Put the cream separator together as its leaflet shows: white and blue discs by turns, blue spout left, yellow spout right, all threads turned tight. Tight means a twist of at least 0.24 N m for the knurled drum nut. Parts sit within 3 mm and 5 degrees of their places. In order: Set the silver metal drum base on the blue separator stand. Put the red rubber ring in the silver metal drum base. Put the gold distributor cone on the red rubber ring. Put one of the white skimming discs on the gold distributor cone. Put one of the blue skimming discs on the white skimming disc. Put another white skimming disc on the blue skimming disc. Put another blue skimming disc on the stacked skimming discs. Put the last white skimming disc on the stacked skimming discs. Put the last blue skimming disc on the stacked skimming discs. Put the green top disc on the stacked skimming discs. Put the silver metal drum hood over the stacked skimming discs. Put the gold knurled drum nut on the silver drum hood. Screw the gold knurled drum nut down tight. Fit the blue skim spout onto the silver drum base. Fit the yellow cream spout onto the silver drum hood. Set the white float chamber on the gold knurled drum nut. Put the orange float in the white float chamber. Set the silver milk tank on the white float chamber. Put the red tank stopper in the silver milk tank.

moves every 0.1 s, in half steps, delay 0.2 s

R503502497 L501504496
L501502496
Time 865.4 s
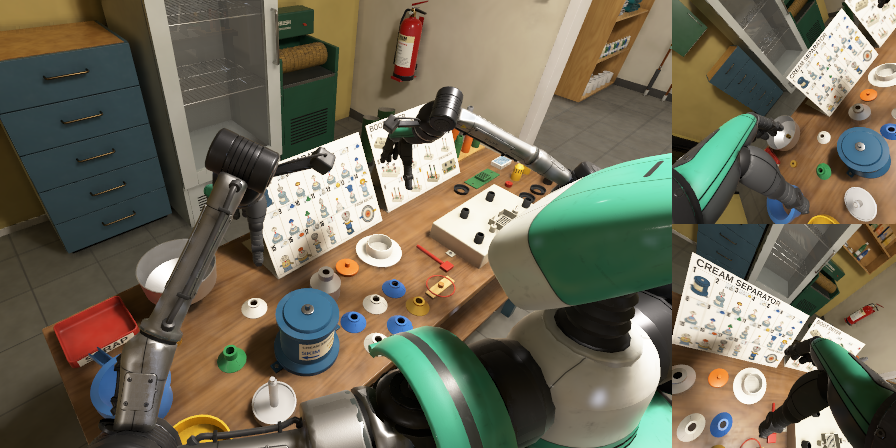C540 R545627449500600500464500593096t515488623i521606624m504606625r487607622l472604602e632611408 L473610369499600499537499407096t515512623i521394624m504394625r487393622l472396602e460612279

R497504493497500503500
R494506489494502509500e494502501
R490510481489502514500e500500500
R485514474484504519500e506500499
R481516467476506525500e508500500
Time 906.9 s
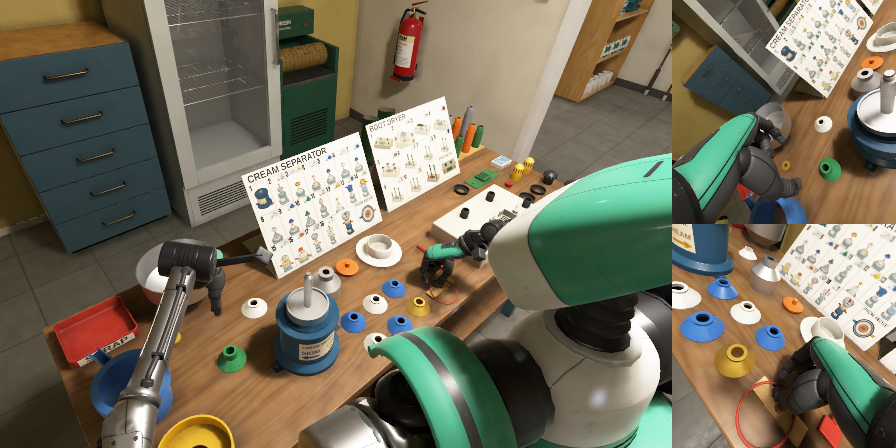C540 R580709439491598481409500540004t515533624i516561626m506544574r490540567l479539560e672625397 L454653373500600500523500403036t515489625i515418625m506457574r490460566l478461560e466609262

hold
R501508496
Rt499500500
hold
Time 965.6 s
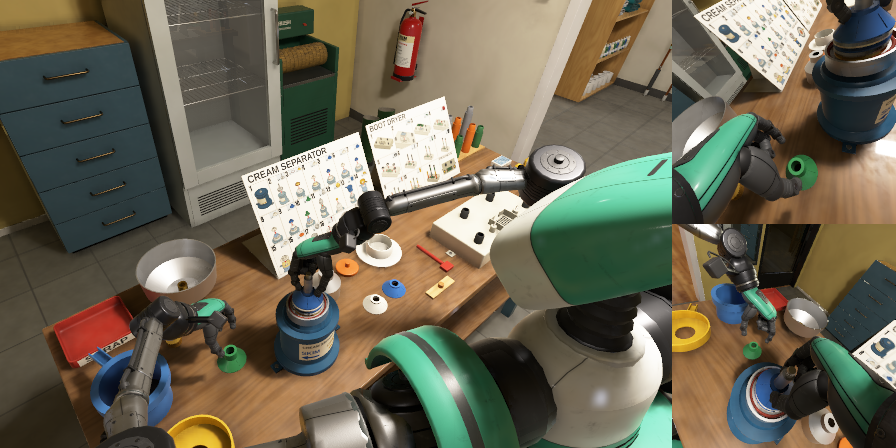C540 R497664390492596475406501533015t516525624i515567625m507544568r490541560l478540554e607599401 L453693378525597496484500401036t515489625i515418625m506457574r490460566l479461559e460620279

R503500497t499500500i500501500
R503498497t500499500
R503492497t500498500i500502500
R501476496t500497500i500502500
R501458496t500496500i500504500r500500501
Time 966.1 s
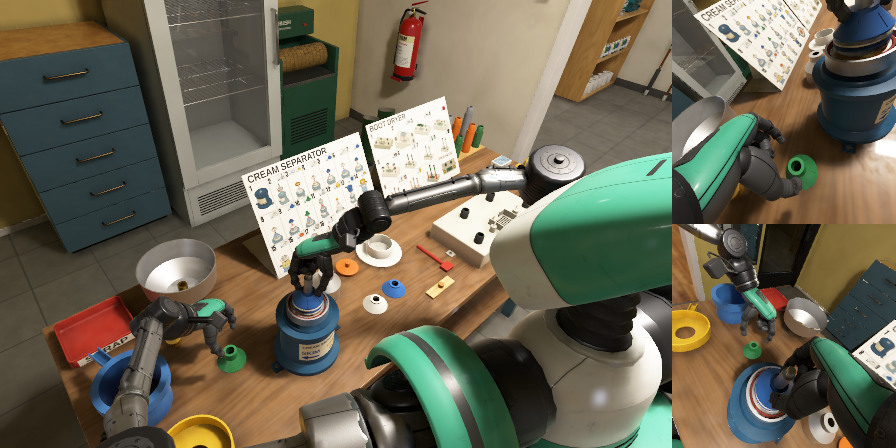C540 R497663390492596475406501533017t515524624i515568625m507544568r490541560l478540554e608599401 L453693378526597496484500401036t515489625i515418625m506457574r490460566l479461559e460620279

R503438497t500491500i500510500m500499503r500500502l500500502
R504424499t500489500i500511501m500499505l501499503
R517418508i500509501m500500505r500500502e512484501
R532426521i500504500r500500502l501499502e525486506
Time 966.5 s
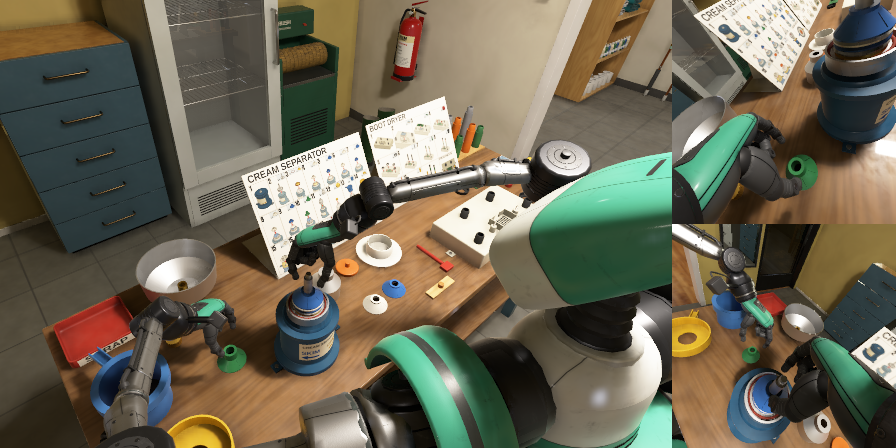C540 R497654390492596475406501533027t515518624i515576625m507544570r490541562l478540556e608597401 L453693378526597496484500401036t515489625i515418625m506457574r490460566l479461559e460620279

R555472539r500500502l500500502e549506517
R573524551i500501500m500500501r500500502e564532526
R579562559500500500500e568544527
R578574556r500499501
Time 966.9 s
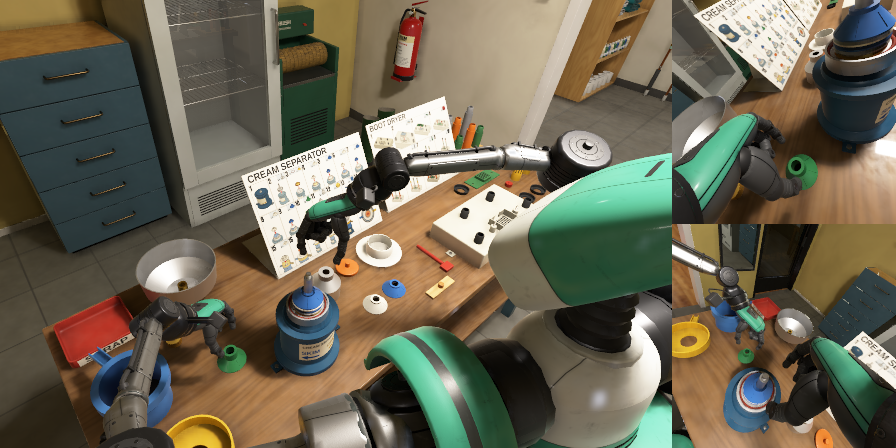C540 R504644396492596475406501533037t515511624i515582625m507544573r490541564l478539559e615592402 L453693378526597496484500401036t515489625i515418625m506457574r490460566l479461559e460620279

R573580551r500499501l501500501
R571584549
R568586546
R566590545e539556507
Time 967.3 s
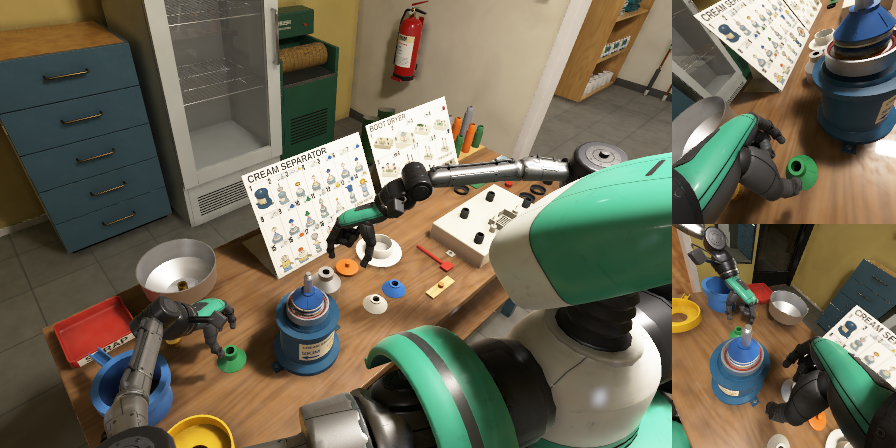C540 R519658407492596475406500533037t515511624i515583626m507544574r490540566l479539560e630599407 L453693378526597496484500401036t515489625i515418625m506457574r490460566l479461559e460620279

R562592543502500500500e534554503
R558592542e531558501
R553596536e523562499
R548598531e513562499
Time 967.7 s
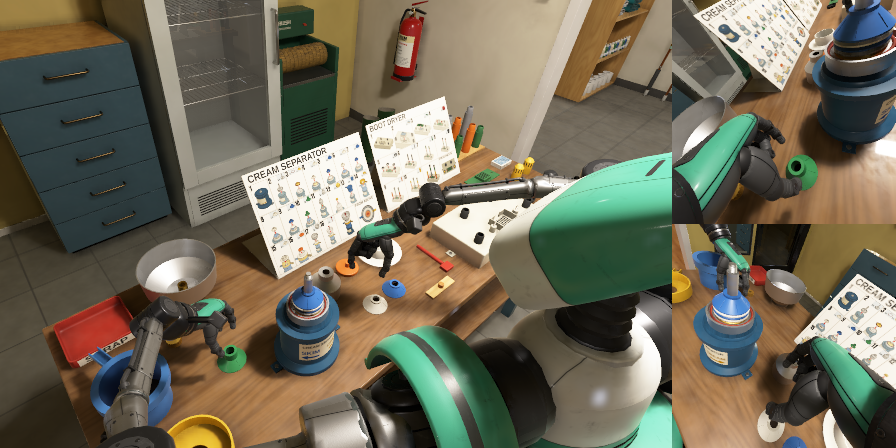C540 R532676417491597475406500533037t515511624i515583626m507544574r490540566l479539560e641609408 L453693378526597496484500401036t515489625i515418625m506457574r490460566l479461559e460620279

R534592522e500558498
R522576513e490550498
R510544502
hold
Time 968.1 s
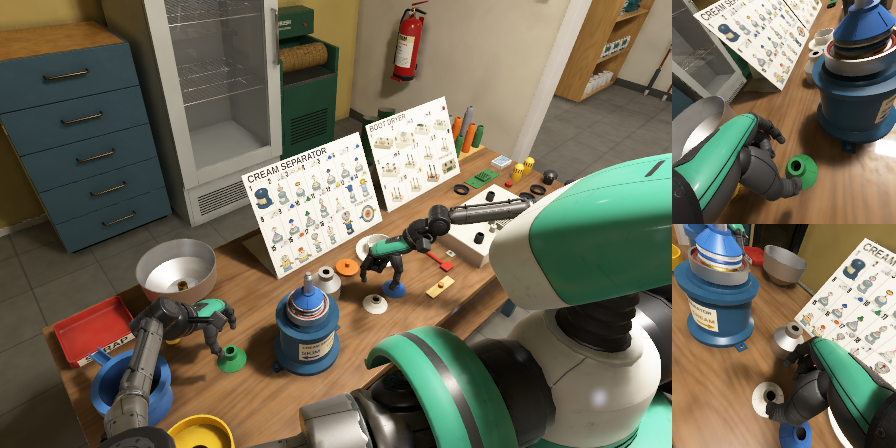C540 R540695423492597475406500533037t515511624i515583626m507544574r490540566l479539560e646619407 L453693378525597496484500401036t515489625i515418625m506457574r490460566l479461559e460620279

hold
R501500496
hold
R501514496t500506500i500495500
R499534496t500511500i500489500
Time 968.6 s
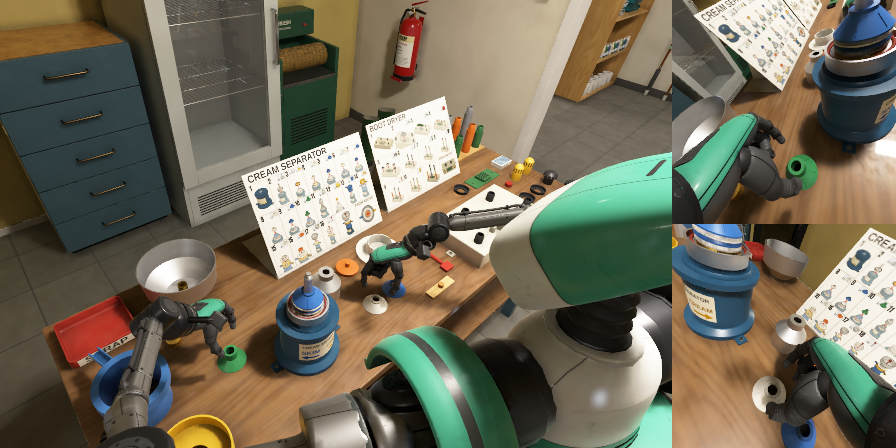C540 R541698423492597475406500533037t515511624i515583626m507544574r490540566l479539560e646621407 L453693378525597496484500401036t515489625i515418625m506457574r490460566l479461559e460620279

R499552496t500511500i500488500
R501554496t500510500i500487500
R501542496t500509500i500494500
R501528494t500503500i500495500
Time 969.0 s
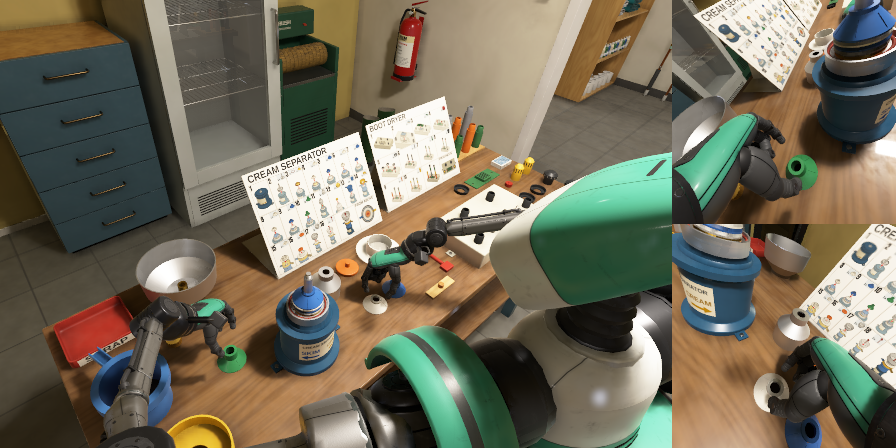C540 R541704423492597475405500533023t515520624i515573626m507544574r490540566l479539560e644625407 L453693378525597496484500401036t515489625i515418625m506457574r490460566l479461559e460620279

R501514494t500500499i500496499
R503514495t500505498i501492498m500500498r500500498l500500498
R503512495m500500497r500500497
Ri501494499m500500497l501500497
